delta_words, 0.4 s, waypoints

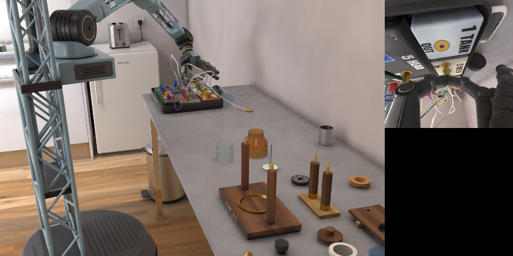R 6 515 2196, 25 72 -64, 97 -19 15, 0, tips 0 -13 159, 30 111 168, 0 6 162, -30 111 168. Base. Camera 599, -1 33 94, 100 3 0

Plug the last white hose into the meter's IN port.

R down 1 open 19t500491499i500514489m500515498r500515489 B500500500
